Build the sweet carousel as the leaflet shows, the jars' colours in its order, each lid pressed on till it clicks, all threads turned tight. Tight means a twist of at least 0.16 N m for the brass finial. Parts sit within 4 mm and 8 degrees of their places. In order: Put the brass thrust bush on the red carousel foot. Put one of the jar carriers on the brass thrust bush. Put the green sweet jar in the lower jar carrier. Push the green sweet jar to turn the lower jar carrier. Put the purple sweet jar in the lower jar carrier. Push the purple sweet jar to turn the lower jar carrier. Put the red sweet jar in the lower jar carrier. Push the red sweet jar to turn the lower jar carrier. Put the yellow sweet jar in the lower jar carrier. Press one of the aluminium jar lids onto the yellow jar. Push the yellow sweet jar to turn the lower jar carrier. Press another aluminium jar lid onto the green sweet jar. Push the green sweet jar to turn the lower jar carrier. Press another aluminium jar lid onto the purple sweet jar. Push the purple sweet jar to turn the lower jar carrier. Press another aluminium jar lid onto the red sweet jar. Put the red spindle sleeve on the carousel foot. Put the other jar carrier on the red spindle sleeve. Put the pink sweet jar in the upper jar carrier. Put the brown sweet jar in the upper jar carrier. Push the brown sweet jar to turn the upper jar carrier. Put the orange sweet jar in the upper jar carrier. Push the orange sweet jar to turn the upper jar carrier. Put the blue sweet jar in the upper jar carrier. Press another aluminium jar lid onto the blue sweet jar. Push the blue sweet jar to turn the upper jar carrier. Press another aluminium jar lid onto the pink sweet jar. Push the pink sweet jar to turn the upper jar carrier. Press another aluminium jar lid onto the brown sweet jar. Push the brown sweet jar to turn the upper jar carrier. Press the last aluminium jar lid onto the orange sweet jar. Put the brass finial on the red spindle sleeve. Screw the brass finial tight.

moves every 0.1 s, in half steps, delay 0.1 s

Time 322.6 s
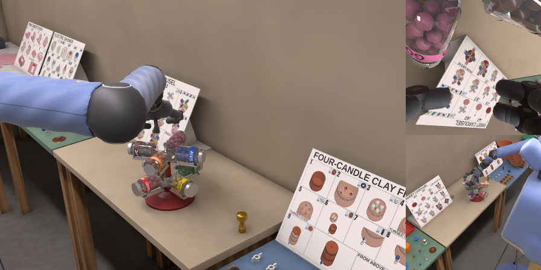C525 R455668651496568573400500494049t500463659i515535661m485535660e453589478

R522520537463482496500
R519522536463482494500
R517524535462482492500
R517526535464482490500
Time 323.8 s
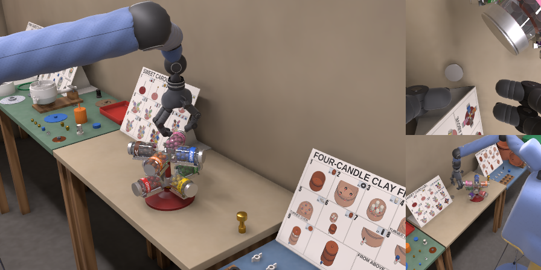C525 R470689671497600506410500456049t500463659i515535661m485535660e462565560

R532582553492494494500
R525570541
R514552527e490536543
R504526513
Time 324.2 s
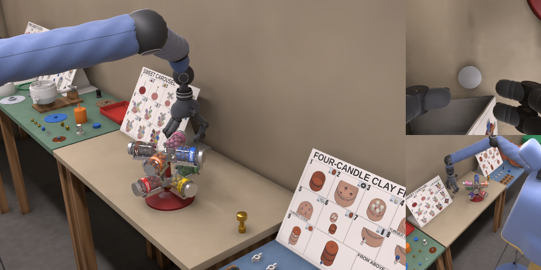C525 R477705681499600500412499453049t500463659i515535661m485535660e457575582

hold
R496500501501500498500
hold
R496504501
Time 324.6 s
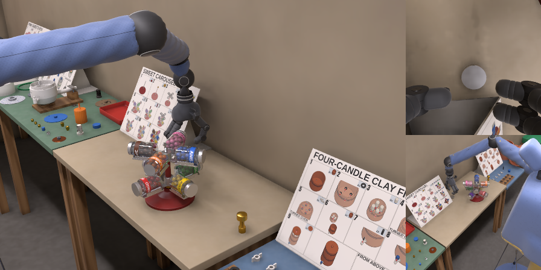C525 R477706682500600500412500453049t500463659i515535661m485535660e457575583

R498520501
R498540501
R498562501
R498572501
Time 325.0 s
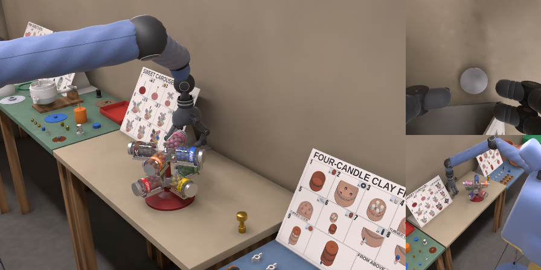C525 R477714682500600500412500453049t500463659i515535661m485535660e457581585

R498560499
R498534501
R498512501
hold
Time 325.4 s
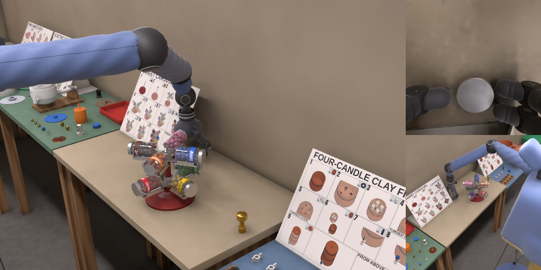C525 R477724682500600500412500453049t500463659i515535661m485535660e456587586

hold
Rt500504500i500496500m500496500
Rt500505500m500495500
hold
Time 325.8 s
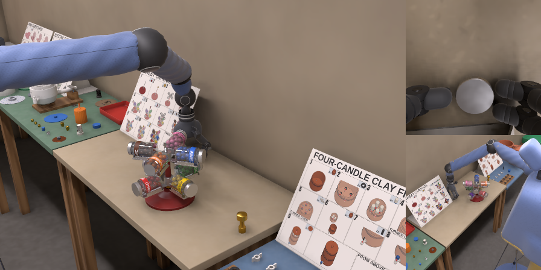C525 R477724682500600500412500453046t500465659i515533661m485533660e456587586

Rt500504500i500494500m500495500
Rt500506500m500495500
Ri500494500m500495500
Rt500501499i500499499m500499499
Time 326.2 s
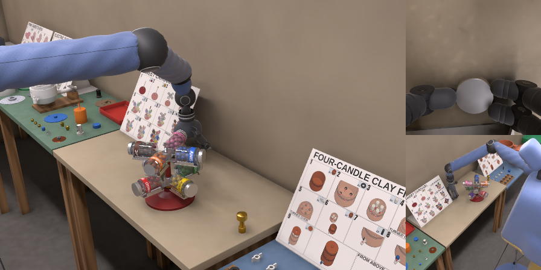C525 R477723682500600500412500453036t500470660i515528661m485528661e456587586

Rt500502498i500498498m500497498
hold
Rt500504499i500497499m500496499
Rt500504499
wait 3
R498490501
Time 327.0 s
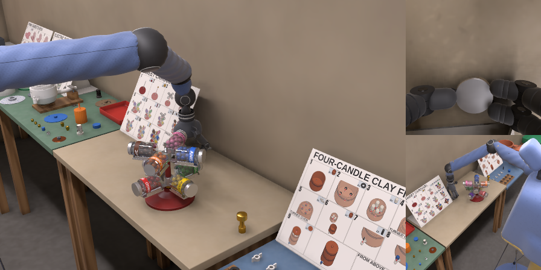C525 R477723682500600500412500453036t500470659i515528660m485528661e456587586

R498480499502502499500
R497454497507504502500
R496428493512506505500e516466449
R496404487517510509500t500505498i500496499m500495498
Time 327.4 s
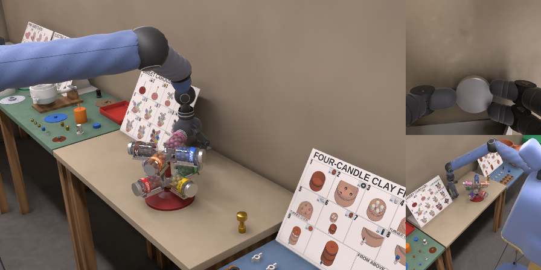C525 R477720681500600502411501454036t500470659i515527660m485528661e458585583

R492394479522514512500
R491390471524514512500
R490392467526514511500t500507497i500495498m500494497
R489394462526514511500e513478369
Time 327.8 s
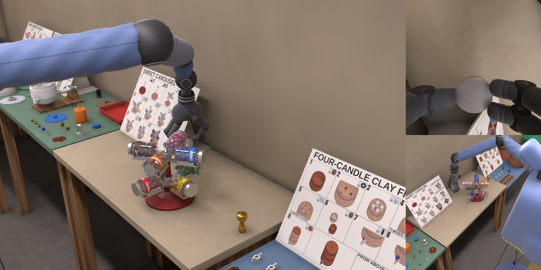C525 R476699678494598517407501462035t500470659i515527660m485528661e463576561

R487396456526514511500
R484396453526512511500
R483400449528512510500
R481404443528514508500e487504358
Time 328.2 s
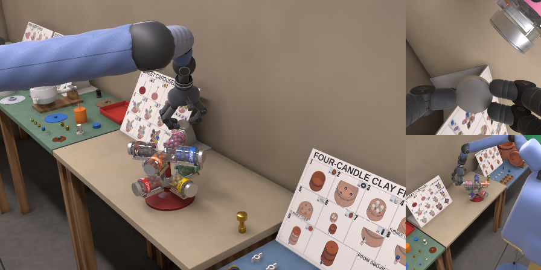C525 R474676669491593536404502472035t500470659i515527660m485528660e465572533

R480406439528514508500e479504360
R479410435528514508500
R479416429527512507500
R477422421529512506500
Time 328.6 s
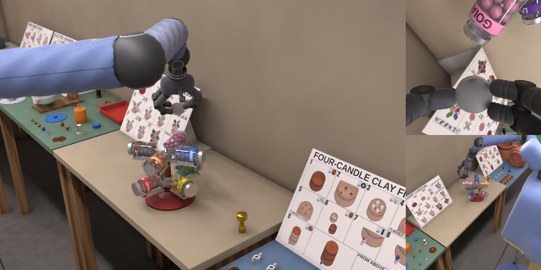C525 R470657657492583555401501483035t500470659i515527660m485528660e461572503

R473428416529512506500e443524350
R471442410528514504500e432522347
R471456409528512502500e423530352
R470474405528512502500e412538357
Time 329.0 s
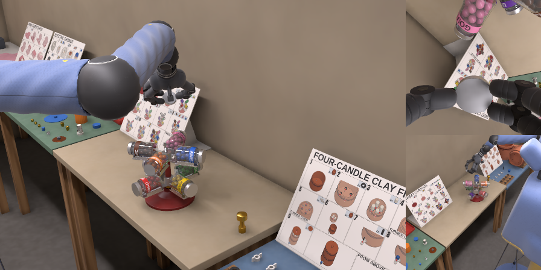C525 R466642639496571571400501493035t500470659i515527660m485528660e449576471

R470488405526512503500
R469508403525512501500
R470526405527512500500
R470542405529512500500
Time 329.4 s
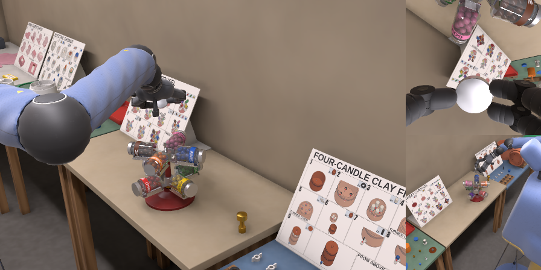C525 R460639619503556582400501503035t500470659i515527660m485528660e430584443

R470556407529512498500
R472568412529514498500
R472578421529514498500
R476584426528514496500
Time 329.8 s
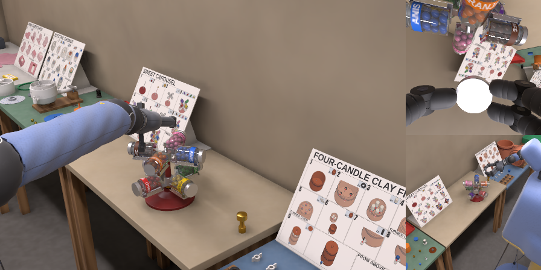C525 R454651598514537592401500515035t500470659i515527660m485528660e403591419

R477588430529514493500
R478592433529514493500e488508493
R480596439527514494500
R484582453523512493500
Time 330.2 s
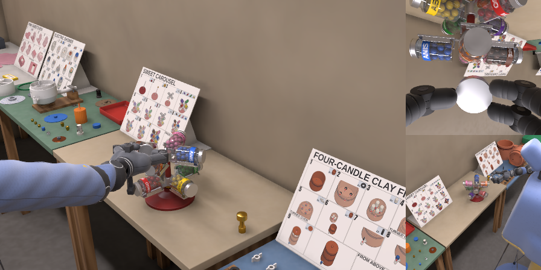C525 R451667585523520595403500523035t500470659i515527660m485528660e398591416

R486564469517508495500
R491538484511506495500
hold
hold
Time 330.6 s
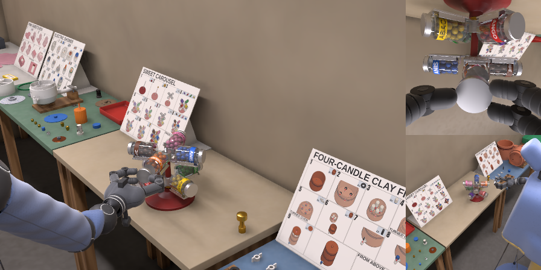C525 R449680577529507595404500530035t500470659i515527660m485528660e406595421

hold
hold
hold
R498498509495500504500t500509496i500494499m500493498
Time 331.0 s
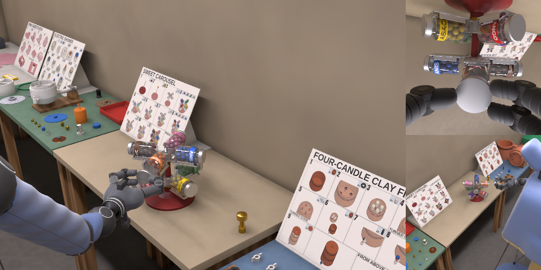C525 R449681577530506595405500530035t500470659i515527660m485528660e407595422

R499496519489502505500t500513494i500491497m500489496
R501494533483502505500t500515493i500489496m500488495
R504494541477502507500m500487495
R505494536479502506500
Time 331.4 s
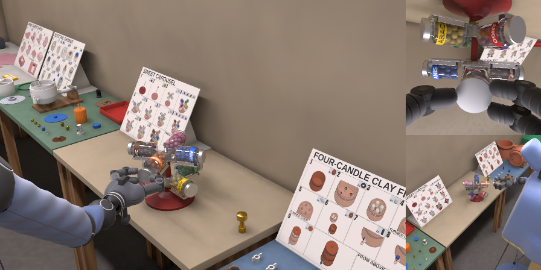C525 R450681582531515594405500531035t500470659i515527661m485528660e406594422

R503494524485502505500
R501494518492502502500
R502498514
R502502512
